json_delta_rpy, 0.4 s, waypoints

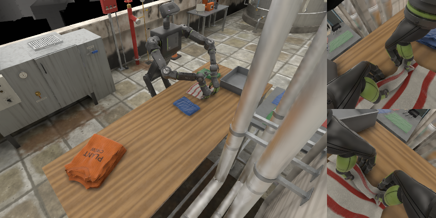R 596 -86 31, -30 11 -95, 95 15 -28, 4, tips 16 34 126, 25 53 126, 3 54 127, -13 49 123, -28 50 109. L 600 5 33, -21 -17 -96, -95 28 15, 34, tips 15 -22 124, 21 -71 126, 4 -72 126, -13 -67 121, -27 -71 109. Base. Camera 1288 -1254 1113, -54 49 -68, 70 71 -4

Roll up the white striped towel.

{"right": {"position": {"x": 0.0, "y": -0.2, "z": 0.0}, "grip": 0.00, "thumb": {"thumb_x": 3.8, "thumb_y": 37.9, "thumb_z": -18.0}, "index": {"index_x": -6.3, "index_y": -18.2, "index_z": -8.8}, "middle": {"middle_x": 2.2, "middle_y": -12.0, "middle_z": -6.3}, "ring": {"ring_x": 0.3, "ring_y": -1.5, "ring_z": -0.7}, "little": {"little_x": 0.2, "little_y": -0.1, "little_z": -0.1}}, "left": {"position": {"x": 4.3, "y": 21.9, "z": 9.3}, "rotation": {"roll": 1.6, "pitch": 4.3, "yaw": 2.2}, "grip": 0.43, "thumb": {"thumb_x": 0.0, "thumb_y": 3.7, "thumb_z": 0.0}, "index": {"index_x": -0.1, "index_y": -3.3, "index_z": 0.0}, "middle": {"middle_x": 0.0, "middle_y": -3.1, "middle_z": 0.0}, "ring": {"ring_x": 0.0, "ring_y": -7.7, "ring_z": 0.2}, "little": {"little_x": 0.1, "little_y": -6.5, "little_z": 0.1}}, "base": {"forward": 0.0, "left": 0.1, "turn_left": 0.0}}
